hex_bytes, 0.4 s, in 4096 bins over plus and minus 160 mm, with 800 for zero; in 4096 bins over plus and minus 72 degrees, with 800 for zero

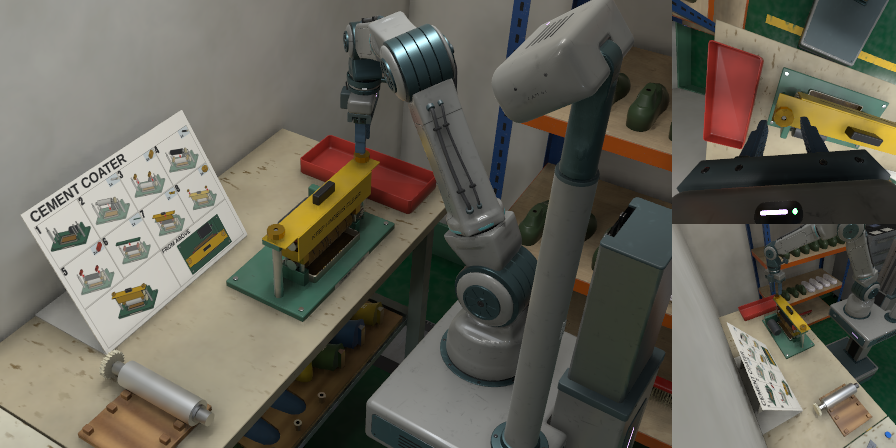R 59 993 1529, 0 100 0, -18 0 -98, 46. Base. Camera 1208, 0 62 78, 100 -1 0

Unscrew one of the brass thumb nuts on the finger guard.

8078019898097FE800949800800800
